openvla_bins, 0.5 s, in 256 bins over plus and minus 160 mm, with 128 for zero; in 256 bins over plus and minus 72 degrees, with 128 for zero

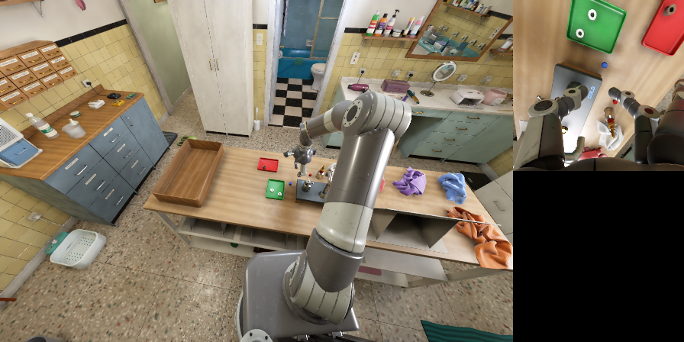R 238 -7 982, 0 63 78, -11 -77 63, 36, tips 0 -31 176, 30 125 157, 0 28 178, -30 124 157. Base. Camera 925, 0 -63 -77

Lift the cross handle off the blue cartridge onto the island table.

165 153 92 128 101 96 61 128 128 128 128 128 128 128 128 128 128 128 128 128 128 128
